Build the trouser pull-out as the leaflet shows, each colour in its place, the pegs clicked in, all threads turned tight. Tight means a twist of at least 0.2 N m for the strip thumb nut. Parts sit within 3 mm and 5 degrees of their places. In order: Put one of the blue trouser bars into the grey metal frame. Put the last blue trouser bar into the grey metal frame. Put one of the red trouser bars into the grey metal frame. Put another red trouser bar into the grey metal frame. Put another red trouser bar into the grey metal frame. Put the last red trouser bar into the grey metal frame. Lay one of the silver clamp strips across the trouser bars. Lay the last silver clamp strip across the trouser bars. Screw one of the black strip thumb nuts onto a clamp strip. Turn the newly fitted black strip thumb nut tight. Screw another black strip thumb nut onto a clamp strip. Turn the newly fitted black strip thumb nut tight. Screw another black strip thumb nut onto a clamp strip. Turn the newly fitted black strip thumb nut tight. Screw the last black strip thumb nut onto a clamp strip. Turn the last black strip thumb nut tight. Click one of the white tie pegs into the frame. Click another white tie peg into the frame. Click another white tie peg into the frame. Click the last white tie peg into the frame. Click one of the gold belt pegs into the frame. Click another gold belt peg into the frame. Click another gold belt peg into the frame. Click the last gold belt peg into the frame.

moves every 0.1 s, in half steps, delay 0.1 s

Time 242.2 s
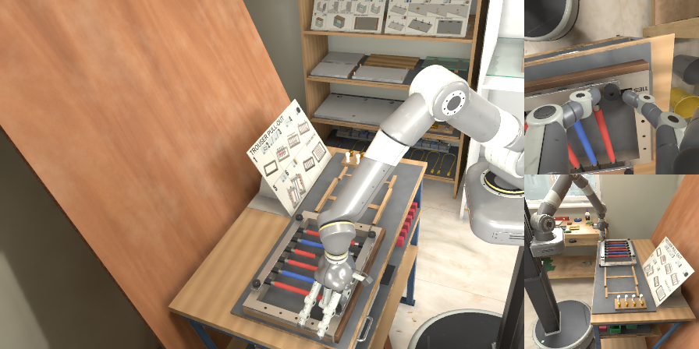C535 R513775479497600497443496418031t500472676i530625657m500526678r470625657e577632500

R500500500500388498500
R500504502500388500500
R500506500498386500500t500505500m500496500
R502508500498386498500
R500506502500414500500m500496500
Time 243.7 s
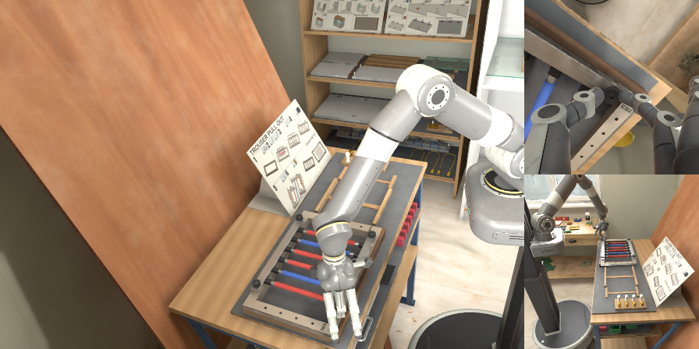C535 R513777479500600495486495401020t500477675i530609669m500521677r470608670e573633507

R500500500502614500500i500495503r500492505e526496445
R500498500502614500500i500494503r500492504
R500500502500614500500
R500500502500614500500i500495502r500496502
R500500502502614500500i500495502r500496502
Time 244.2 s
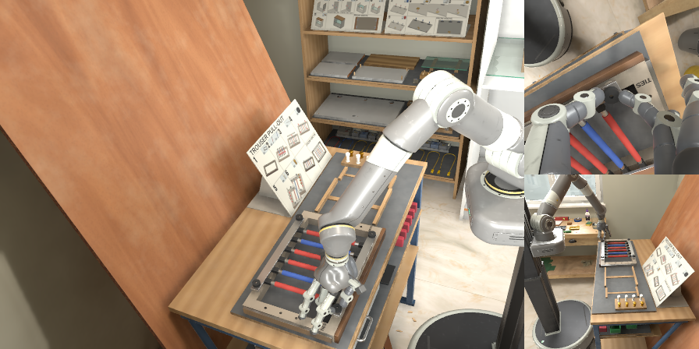C535 R513777479497600498409496459020t500478675i530601674m500520677r470598675e578633496

R500500502502614500500i500495502e527516435
R500500502500614502500
R500500502500614502500
R502500504500614500500
R500500502502614500500
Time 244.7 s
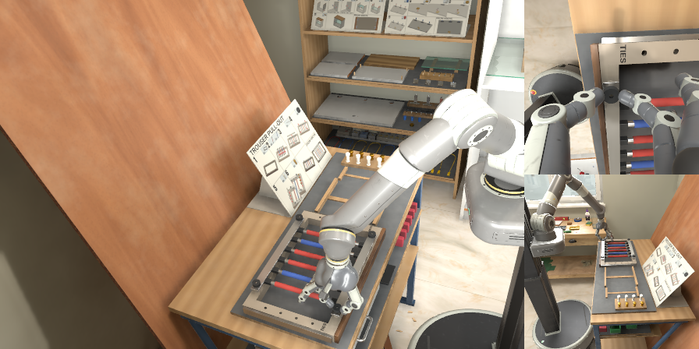C535 R513777479496600502423496563019t500477675i530596676m500520677r470595677e585638480

R500500502502614500500
R502500502500614500500e518540448
R502500502500614500500
R502500502500614500500
R502500502500614500500
